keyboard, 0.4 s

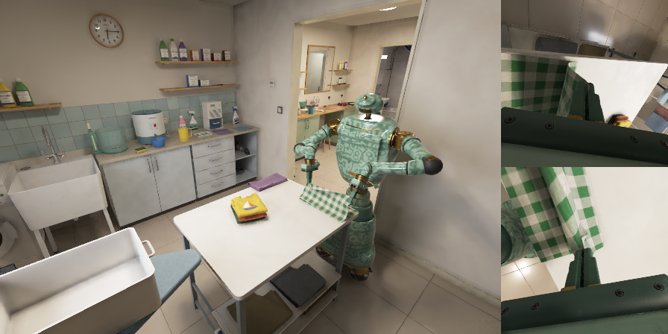R 382 704 1379, 1 99 -17, -85 -8 -52, 2. L 564 711 1136, -45 83 -34, -65 -56 -52, 2. Base. Camera 1637, -1 40 92, 100 2 0

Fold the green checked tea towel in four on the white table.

R> a24 r33 s17 k5 e7 l1 x2 L> a22 r32 s16 k1 j1
